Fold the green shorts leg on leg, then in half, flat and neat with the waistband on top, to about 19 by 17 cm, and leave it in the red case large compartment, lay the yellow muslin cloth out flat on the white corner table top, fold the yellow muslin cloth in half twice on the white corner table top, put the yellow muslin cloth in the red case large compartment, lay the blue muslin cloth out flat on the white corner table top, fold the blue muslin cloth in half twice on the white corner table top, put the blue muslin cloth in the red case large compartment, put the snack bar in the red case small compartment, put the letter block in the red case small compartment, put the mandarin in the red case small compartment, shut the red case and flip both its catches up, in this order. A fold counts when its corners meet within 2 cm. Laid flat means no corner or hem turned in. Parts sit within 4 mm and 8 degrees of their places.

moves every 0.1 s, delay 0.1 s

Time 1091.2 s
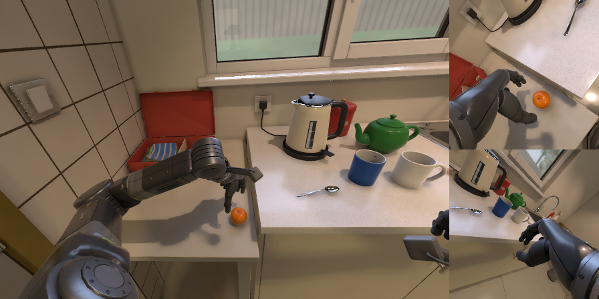C532 R594581297525591534554458573020t515529624i523564625m506565625r490540566l479539560e624556206 L505607349497600492456492411078t515500625i524407626m506407625r490460566l479461560e422585331 E543528

L502506489
hold
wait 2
L501500499t500499500m500501500
L502502499500499501500t500494500i500503500m500503500r500500499l500500499
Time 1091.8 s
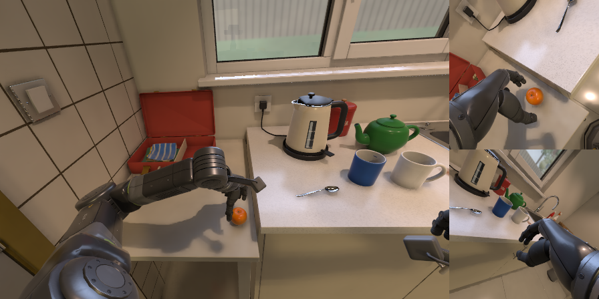C532 R594581297525591534554458573020t515529624i523564625m506565625r490540566l479539560e624556206 L506608346497600492456492411078t515500625i524407626m506407625r490460566l479461560e422587331 E543528

L503505499501497501500t500498500i500501500m500501500r500500501l501500500
L504507499501495500500t500501500r500500501
L504508499501495500500
L503509499501496500500
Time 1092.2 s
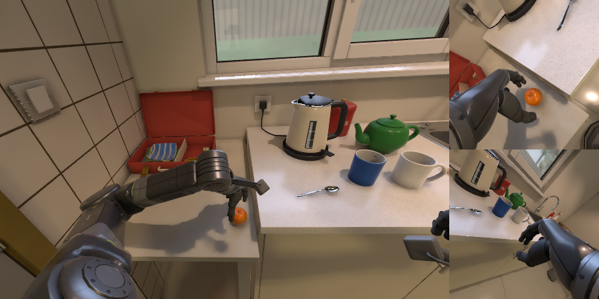C532 R594581297525591534554458573020t515529624i523564625m506565625r490540566l479539560e624556205 L507611346497600493460492409075t515498625i524408626m506408625r490460566l479461560e425589331 E543528

L502509499501497500500
L501510499500497500500
L500511499
L500511499500499500500
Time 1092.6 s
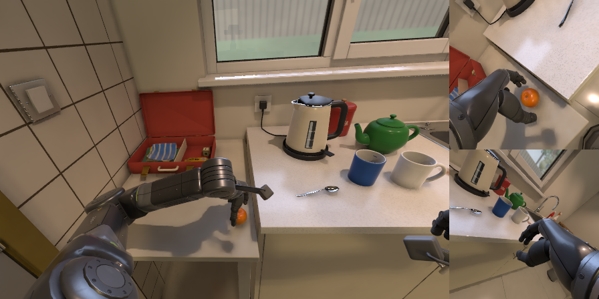C532 R594581297525591534554458573020t515529624i523564625m506565625r490540566l479539560e624556205 L508615346497600493464492407076t515499625i524408626m506408625r490460566l479461560e425592330 E543528

L500509499
L501506499
hold
L500500499
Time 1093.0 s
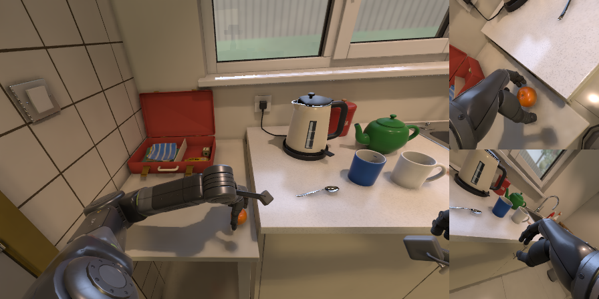C532 R594581297525591534554458573020t515529624i523564625m506565625r490540566l479539560e624556205 L508619346497600493465492407076t515499625i524408626m506408625r490460566l479461560e425593330 E543528

hold
hold
hold
Lt500496500i500504500m500505500
hold
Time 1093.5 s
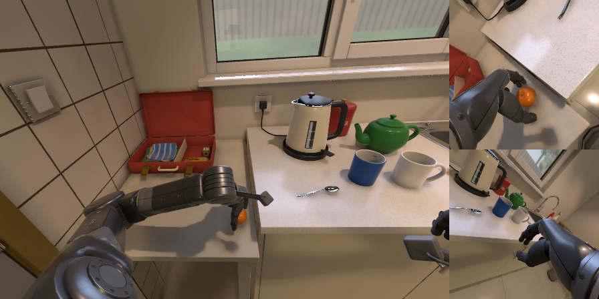C532 R594581297525591534554458573020t515529624i523564625m506565625r490540566l479539560e624556205 L508619346497600493465492407074t515498625i524409626m506409625r490460566l479461560e425592329 E543528

Lt500496500i500504500m500505500
Lt500496500i500504500m500505500
Lt500496500i500504500m500505500
Lt500496500i500504500m500505500
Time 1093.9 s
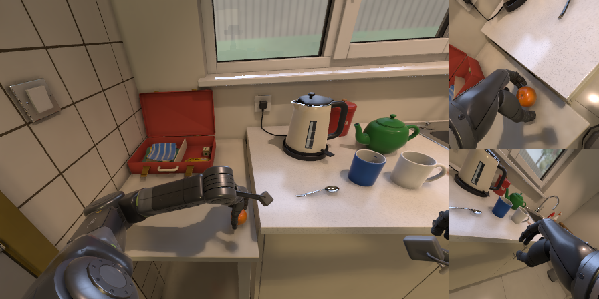C532 R594581297525591534554458573020t515529624i523564625m506565625r490540566l479539560e624556205 L508619346497600493465492407062t515493625i524415626m506416625r490460566l479461560e425592329 E543528

Lt500496500i500505500m500505500
Lt500496500i500505500m500505500
Lt500496500i500505500m500505500
Lt500496500i500505500m500505500
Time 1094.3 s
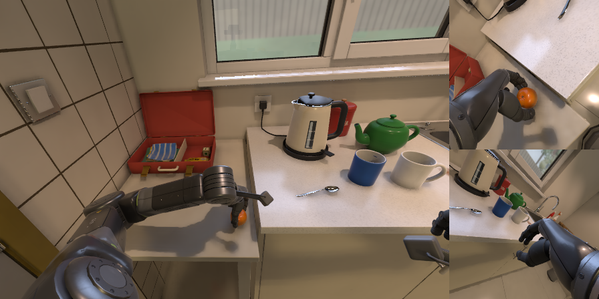C532 R594581297525591534554458573020t515529624i523564625m506565625r490540566l479539560e624556205 L508619346497600493465492407050t515487625i524422626m506423625r490460566l479461560e425592329 E543528

Lt500496500i500505500m500505500
Lt500501500i500505500m500499500
Lt500501500i500506500
Lt500497500i500501500m500502500
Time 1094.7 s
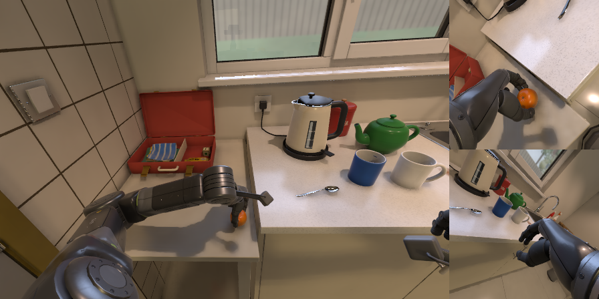C532 R594581297525591534554458573020t515529624i523564625m506565625r490540566l479539560e624556205 L508619346497600493465492407049t515488625i524426626m506423625r490460566l479461560e425592329 E543528

Lt500491499i500501499m500505499r500500498l500499499
Lt501488499i499502499m500506499r500500497l500500497
Lt501490499i499504499m500504499r500500497
Li499505499m500505499r500500497l501500497
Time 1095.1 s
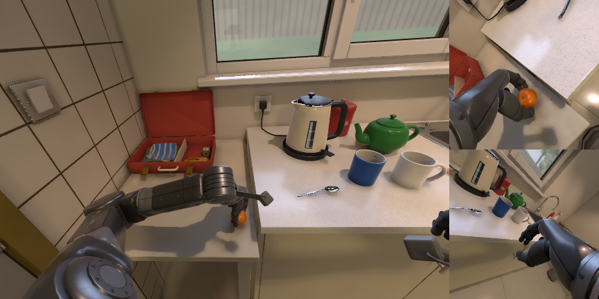C532 R594581297525591534554458573020t515529624i523564625m506565625r490540566l479539560e624556206 L508619346497600493465492407045t515485624i524426625m506424625r490460564l479461557e425592329 E543528

Lr500500497
Lr500500497l501499498
Lm500505499r500500497l500500498
hold
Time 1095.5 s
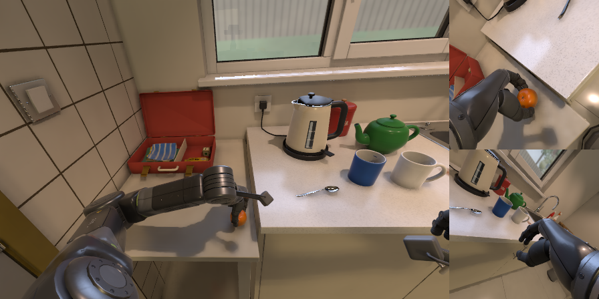C532 R594581297525591534554458573020t515529624i523564625m506565625r490540566l479539560e624556205 L508619346497600493465492407045t515485624i524426625m506425625r490460560l479461554e425592329 E543528

Lt500491499r500499497l500500498
L500498499
L500493499
L499486500r499499499l500499499
L498479501
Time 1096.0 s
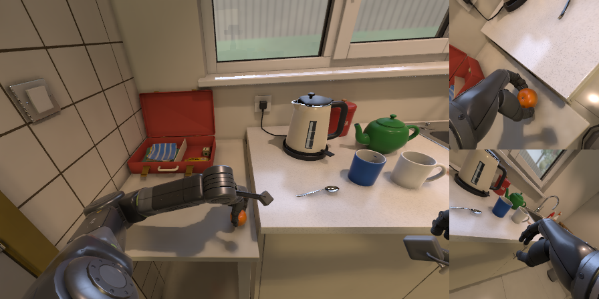C532 R594581297525591534554458573020t515529624i523564625m506565625r490540566l479539560e624556205 L508618346497600493465492407045t515485624i523426625m506425625r490459557l479460552e425592330 E543528

L497475502
L496474504501500500500r500499499l500499499
L495475506
L493478511
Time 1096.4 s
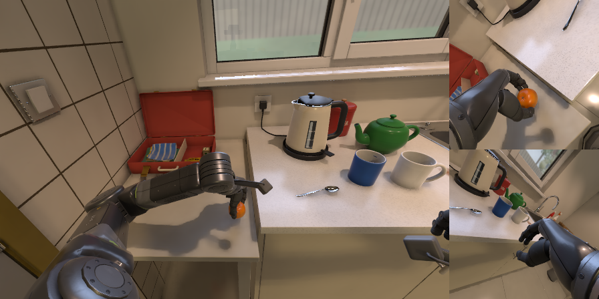C532 R594581297525591534554458573020t515529624i523564625m506565625r490540566l479539560e624556205 L506607348497600494465493407045t515485624i523426625m506425625r490458556l478459551e426588332 E543528

L491479517
L489481522501499500500
L488482526
L488485527501499499500
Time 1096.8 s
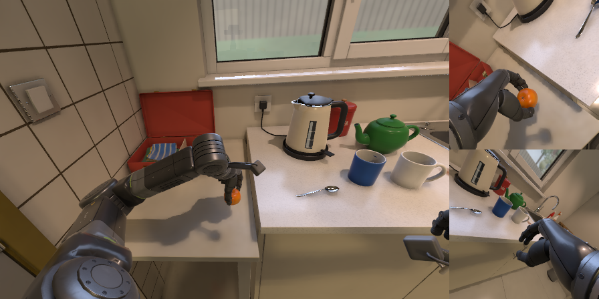C532 R594581297525591534554458573020t515529624i523564625m506565625r490540566l479539560e624556205 L503601355497600494465494406045t515485624i523426625m506425625r490458556l478459551e423583333 E543528

L488487526501499499500
L487490525
L487491524501498500500e489487497
L487492524502498500500e490488497
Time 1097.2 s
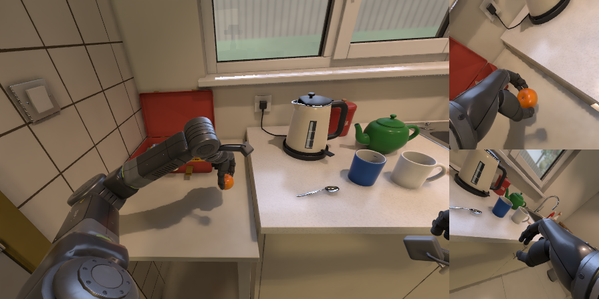C532 R594581297525591534554458573020t515529624i523564625m506565625r490540566l479539560e624556205 L498596366498600495466495406045t515485624i523426625m506425625r490458556l478459551e419579332 E543528

L487493524502498500500
L486494524502498500500
L486493524502498499500
L486493524502498499500
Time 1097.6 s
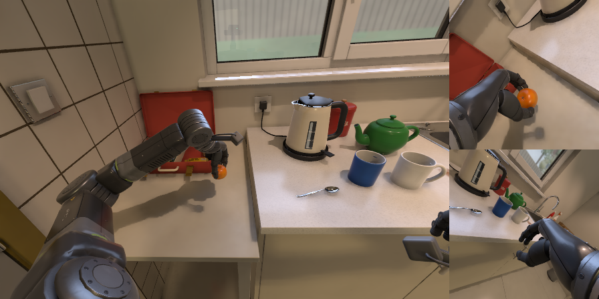C532 R594581297525591534554458573020t515529624i523564625m506565625r490540566l479539560e625557205 L492595377499600497469497405045t515485624i523426625m506425625r490458556l478459551e416575331 E543528

L485494525501498500500
L485495525501498500500
L486495525502498500500
L486496525502498500500
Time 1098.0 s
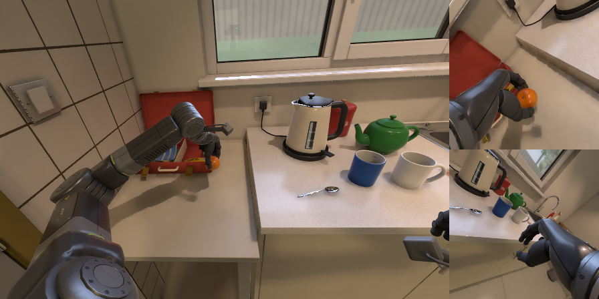C532 R594581297525591534554458573020t515529624i523564625m506565625r490540566l479539560e625557205 L486593388499600498472498404045t515485624i523426625m506425625r490458556l478459551e415574331 E543528

L486497525502497500500
L485498525502497499500
L486498525502497499500
L486498525
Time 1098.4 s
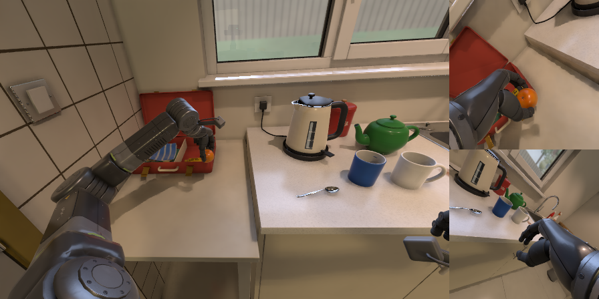C532 R594581297525591534554458573020t515529624i523564625m506565625r490540566l479539560e625557205 L480592399500600500475500403045t515485624i523426625m506425625r490458556l478459551e416574331 E543528

L486498526501497500500
L485499527502497500500
L485499526502497500500
L485499526502497500500
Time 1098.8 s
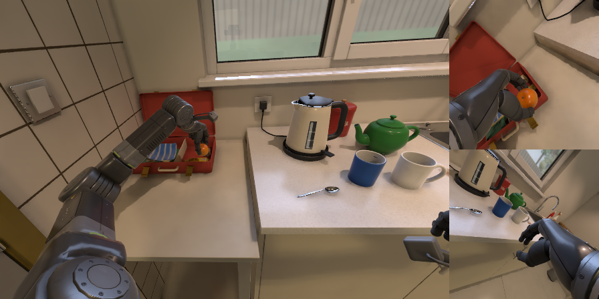C532 R595581297525591534554458573020t515529624i523564625m506565625r490540566l479539560e625557205 L474593410500600501479501402045t515485624i523426625m506425625r490458556l478459551e419575333 E543528

L485498526502497500500
L486499526502497500500
L487499525502497500500
L487499524501497500500
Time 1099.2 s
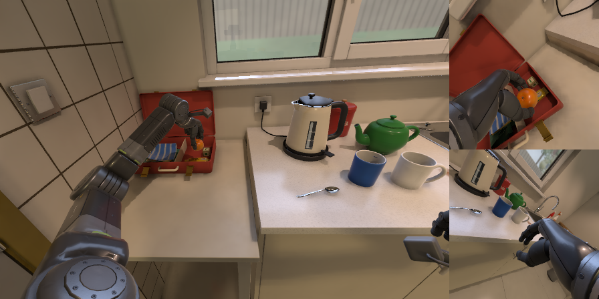C532 R595581297525591534554458573020t515529624i523564625m506565625r490540566l479539560e625557205 L468593423501600503483504401045t515485624i523426625m506425625r490458556l478459551e425576336 E543528

L487500524501497500500
L488500523502497500500
L489500522502497500500
L489504522502497500500
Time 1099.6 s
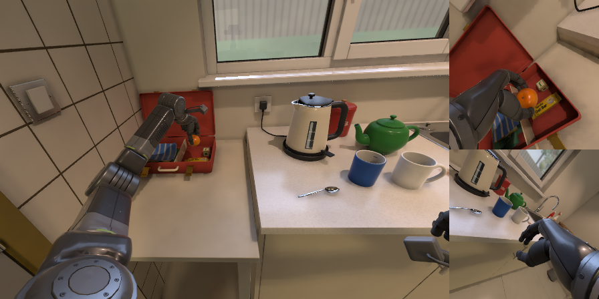C532 R595581297525591534554458573020t515529624i523564625m506565625r490540566l479539560e625557205 L463594431501600504487504401045t515485624i523426625m506425625r490458556l478459551e431575339 E543528

L490509522502496500500
L491517521502496501500
L492522518502497501500
L495524511502498500500
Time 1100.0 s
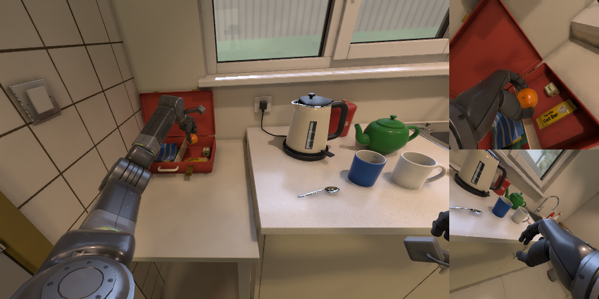C532 R595581297525591534554458573020t515529624i523564625m506565625r490540566l479539560e625557205 L460599441500600506492506401045t515485624i523426625m506425625r490458556l478459551e438575342 E543528

L497524506
L499525502501499500500
L499523500
L500520499
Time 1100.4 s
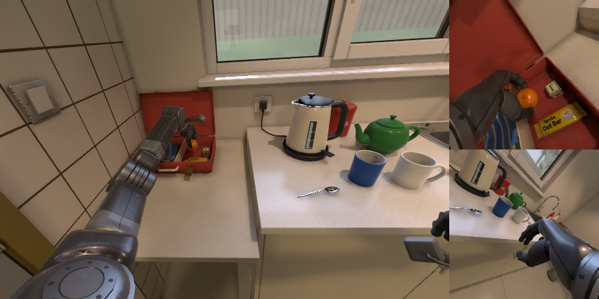C532 R594581296525591534554458573020t515529624i523564625m506565625r490540566l479539560e625557205 L458610444500600507493507400045t515485624i523426625m506425625r490458556l478459551e439578341 E543528

L500515499
hold
L500501498
hold
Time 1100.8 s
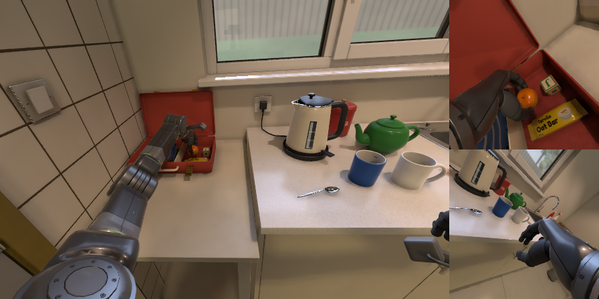C532 R594581297525591534554458573020t515529624i523564625m506565625r490540566l479539560e625557205 L458615444500600507493507400045t515485624i523426625m506425625r490458556l478459551e439580340 E543528

hold
L500498499
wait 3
L500500499
L501501499
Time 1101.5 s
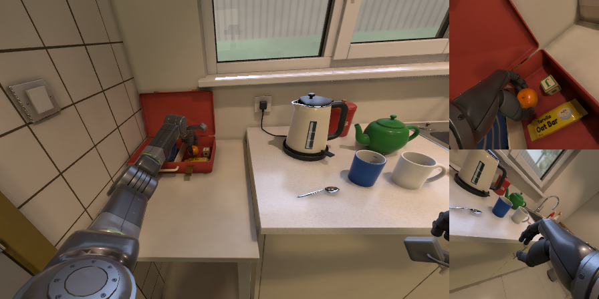C532 R594581296525591534554458573020t515529624i523564625m506565625r490540566l479539560e625557205 L458616444500600507493507400045t515485624i523426625m506425625r490458556l478459551e439580340 E543528

L501502499
L500502498i500504500r500499500
L500502498
L500501499
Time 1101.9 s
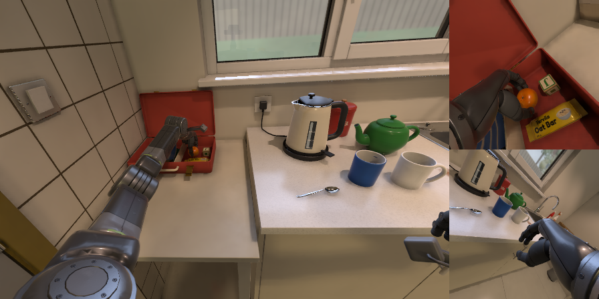C532 R594581297525591534554458573020t515529624i523564625m506565625r490540566l479539560e625557205 L458617444500600507493507400045t515485624i524426625m506425625r490457556l478459551e439581340 E543528

L501501499
L501501499
L500498498
hold
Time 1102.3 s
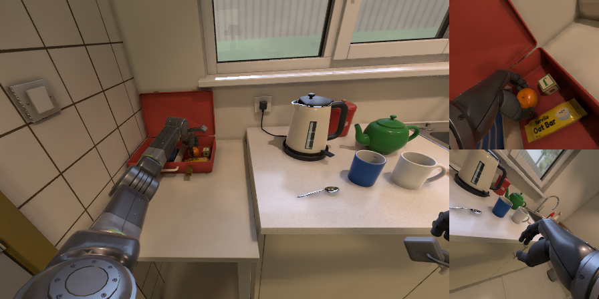C532 R595581297525591534554458573020t515529624i523564625m506565625r490540566l479539560e625557205 L459618444500600507493507400044t515485624i524426625m506425625r490457556l478459551e439581341 E543528

hold
L500498499
hold
hold
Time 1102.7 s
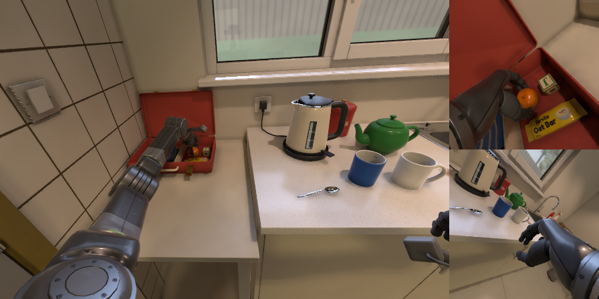C532 R594581297525591534554458573020t515529624i523564625m506565625r490540566l479539560e625557205 L459618444500600507493507400045t515485624i524426625m506425625r490457556l478459551e439581340 E543528

Lt500493500i500503500m500504499
Lt500498500i500501500m500501500
Lt500501500i500499500m500499500
Lt500501500i500498500m500499500
Lt500501500i500498500m500498500
Lt500502500i500497500m500498500
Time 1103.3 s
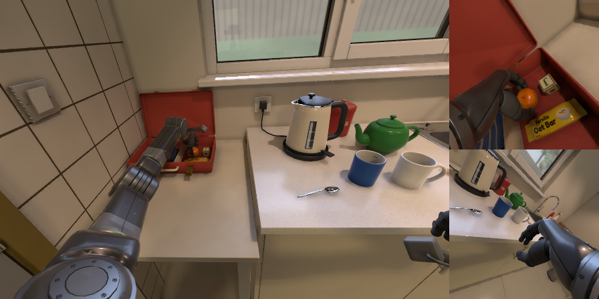C532 R594581297525591534554458573020t515529624i523564625m506565625r490540566l479539560e625557205 L459618444500600507493507400048t515487625i524425626m506423626r490457556l478459551e439581340 E543528

Lt500505500i500493500m500494500r500501501l500501501
Lt500506500i500491500m500493500r500502504l501502503
Lt500503500m500494500l501502505
Lr500501507
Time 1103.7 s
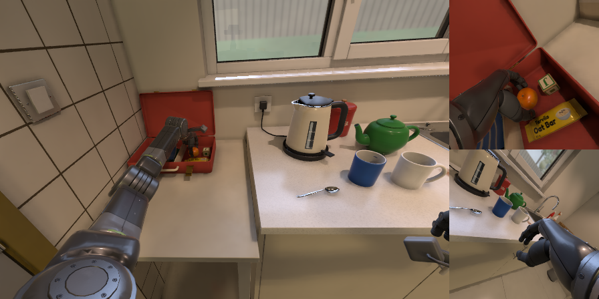C532 R594581297525591534554458573020t515529624i523564625m506565625r490540566l479539560e625557205 L459618444500600507493507400061t515492625i524416626m506416626r490459559l478460553e439581340 E543528

hold
Lr500500504l500500502
Lt500499500r500500502
Ll500500502
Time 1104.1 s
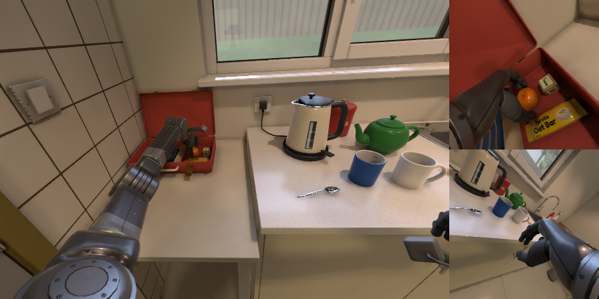C532 R594581297525591534554458573020t515529624i523564625m506565625r490540566l479539560e625557205 L459618444500600507493507400062t515492625i524415626m506415626r490460565l478461558e439581340 E543528

Lr500500501
Ll500500502
L500496498
L500493498
L500488498
L500484498
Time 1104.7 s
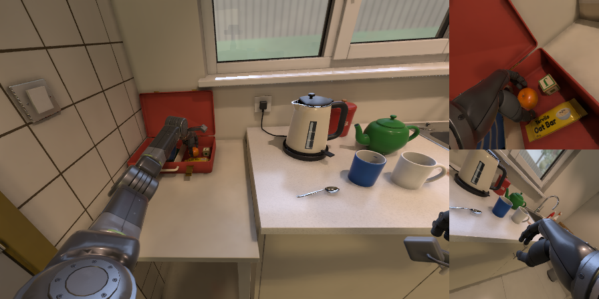C532 R594581297525591534554458573020t515529624i523564625m506565625r490540566l479539560e625557205 L459616444500600507493507400062t515492625i524415626m506415626r490460566l478461560e439580340 E543528

L500480498
L500479498501501499500
L501478498503500499500t500495500i499505500m500506500
L500478497505499500500t500489500i499510500m500511500
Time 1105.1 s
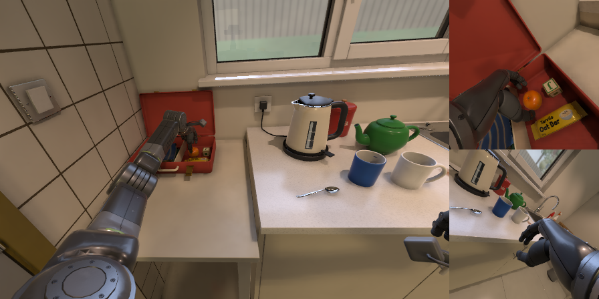C532 R595581297525591534554458573020t515529624i523564625m506565625r490540566l479539560e625557205 L459609444501600508493508401062t515492625i524415626m506415626r490460566l478461560e438578341 E543528

L499478496507498500500t500489500i500511500m500512500
L498478495509498500500t500491500i500505500m500506500
L498480495509498500500t500497500i500505500m500504500
L498480495509498500500t500501500i500502500m500501500
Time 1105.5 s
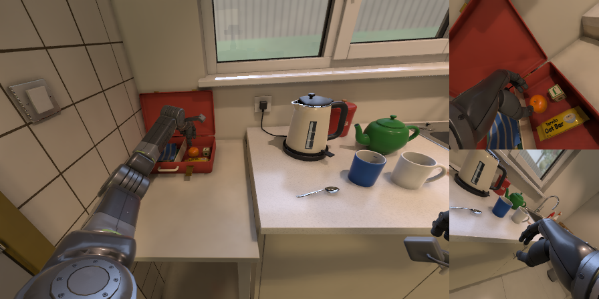C532 R594581296525591534554458573020t515529624i523564625m506565625r490540566l479539560e625557205 L458600443500598520496520402037t515479625i524426626m506427626r490460566l478461560e431579338 E543528

L498479495509497499500t501497499i500504499m500504499r500500499l501500499
L498480494509497499500t500498500i500501500m500501500r499500500l501500500
L497480493509498500500t500496499i500503499m500502499r500500499
L497481493508499500500t500500501i500499500m500499500r500500501
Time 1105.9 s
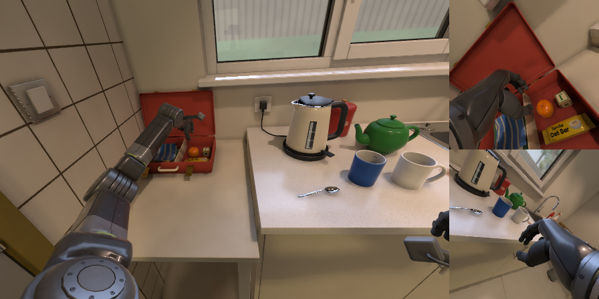C532 R595581297525591534554458573020t515529624i523564625m506565625r490540566l479539560e625557205 L457593442500595531499531405033t515478624i524429625m506430625r490460566l479461559e425579335 E543528

L497484494507498500500t500501500i500499500
L498487495506498500500t500501500
L499492497504499500500
L499495498
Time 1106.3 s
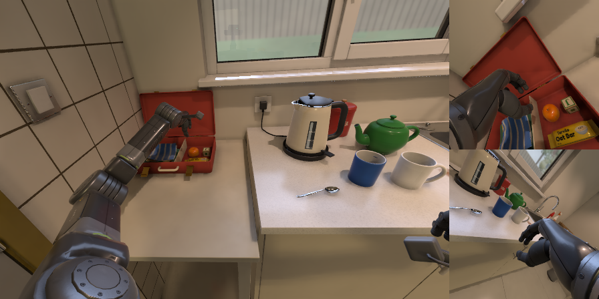C532 R595581297525591534554458573020t515529624i523564625m506565625r490540566l479539560e625557205 L456588441499592540501540408034t515478624i524428625m506429625r490460566l479461560e421578333 E543528

hold
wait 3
L499498498
L498498498 B500500499
L497498498 B500500498
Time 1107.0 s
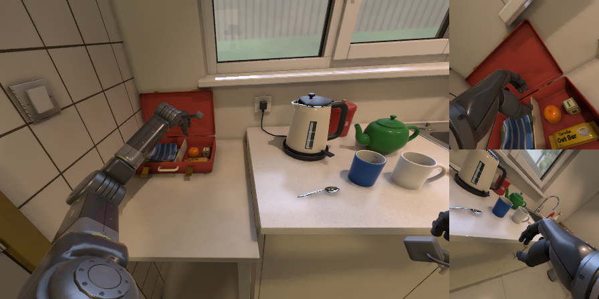C532 R595581297525591534554458573020t515529624i523564625m506565625r490540566l479539560e625557205 L456587440499592540501540408034t515478624i524428625m506429625r490460566l479461560e420578333 E543528

L496498498 B500500497
L495498498500499500500 B500500497
L494498497 B500500496
L494499497500499500500 B500500496
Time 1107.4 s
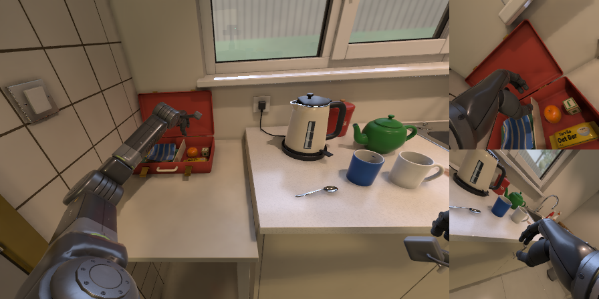C532 R595581296525591534554458573020t515529624i523564625m506565625r490540566l479539560e625557204 L454587440499592540502540408034t515478624i524428625m506429625r490460566l479461560e419577332 E543528

L493498497500499500500 B500500495
L491498497 B500500495
L490498497501498500500 B500500494
L490498496e491493496 B500500493
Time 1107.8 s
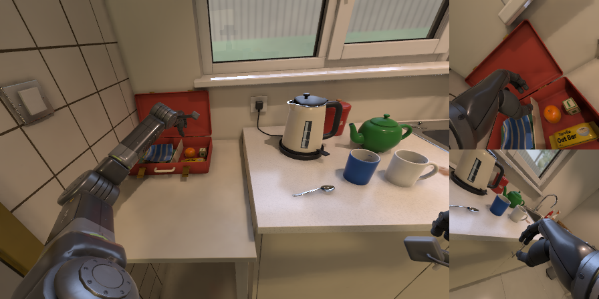C532 R595581296525591534555458572020t515529624i523564625m506565625r490540566l479539560e625557204 L451587440498592540503540409034t515478624i524428625m506429625r490460566l479461560e417576331 E543528

L489498496500498500500e490491495 B500500493
L488498496 B500500493
L487499496500498500500 B500499492
L487499495 B500499491
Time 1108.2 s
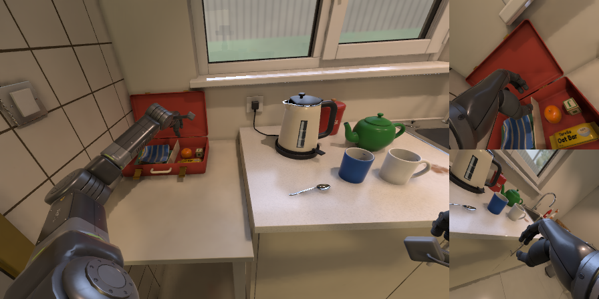C532 R595581296525591534555458572020t515529624i523564625m506565625r490540566l479539560e625557204 L447587439498592540505540409034t515478624i524428625m506429625r490460566l479461560e413572329 E543528

L486498495500498500500 B500500491
L485498495500498500500 B499500491
L484499495500498500500 B499500490
L484498494500498500500 B500500490
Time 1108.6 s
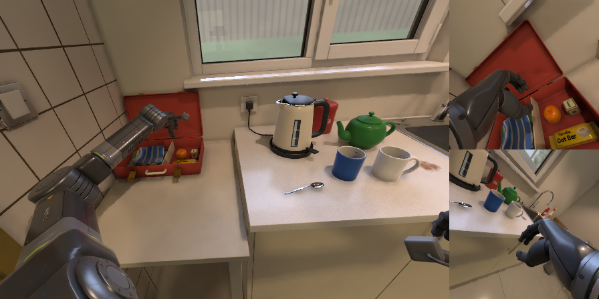C532 R591584295525591534554458573020t515529624i523564625m506565625r490540566l479539560e621559203 L437590436497591540508540409034t515478624i524428625m506429625r490460566l479461560e405571324 E543528

L485497494500498500500 B500500490
L485499494500498500500e496509495 B500500489
L484499494500497500500 B500500489
L482498494 B500500489
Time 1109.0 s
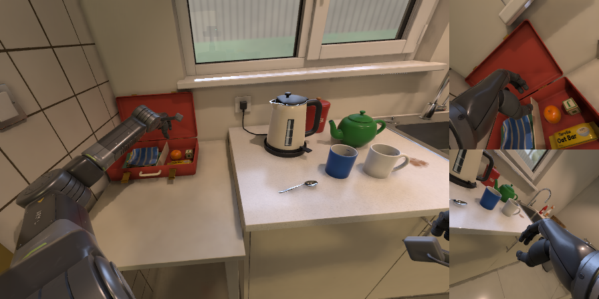C532 R592584295525591534554458572020t515529624i523564625m506565625r490540566l479539560e622559203 L431590434496591540510540409034t515478624i524428625m506429625r490460566l479461560e403573322 E543528

L482498493500497500500 B500499489
L482499493 B500499488
L483498493500497501500 B500500488
L482499492500497501500 B500500488
